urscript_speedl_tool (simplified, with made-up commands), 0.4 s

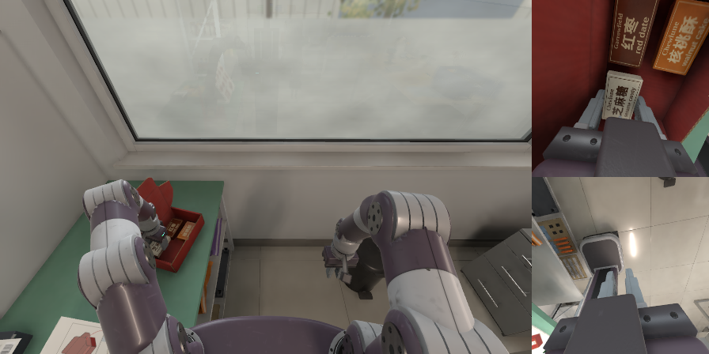R 230 733 289, -2 99 -12, 100 2 0, 20. L -449 808 437, -15 99 3, 95 15 -26, 54. Base. Camera 871, 0 69 72, 100 0 0

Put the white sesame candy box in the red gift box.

right: speedl(in_tool([0.000, 0.000, 0.000, 0.00, 0.00, 0.00]), a=5)
right: rq_move(200)
left: speedl(in_tool([-0.001, 0.008, 0.076, 0.01, 0.01, 0.01]), a=5)
left: rq_move(126)
set_base([0.000, 0.000, 0.000])
